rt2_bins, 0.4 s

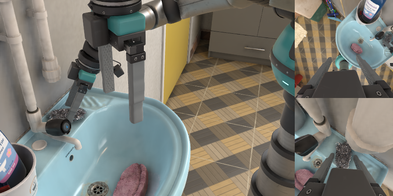R 455 -386 856, 44 -13 -89, -31 -95 -1, 64. L 461 -38 1099, 0 0 -100, 0 -100 0, 80. Camera 628 317 1365, -42 -71 -56, -86 51 0

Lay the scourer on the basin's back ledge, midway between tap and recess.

0 100 141 171 128 128 128 52 128 128 128 128 128 128 0
